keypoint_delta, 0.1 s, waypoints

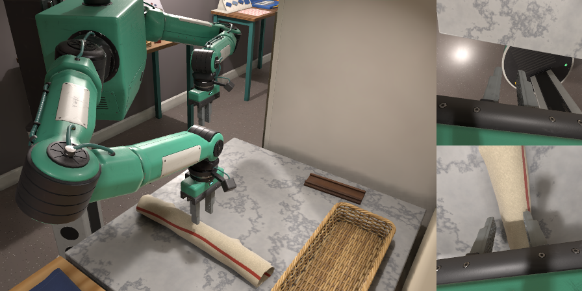R -22 642 743, 0 100 1, -62 0 -78, 43. L -30 588 1158, 2 100 1, -59 2 -80, 22. Camera 726, 1 51 86, 100 -3 0

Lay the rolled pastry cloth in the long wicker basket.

R495516492525500531475500468 L501500501498500500498500500
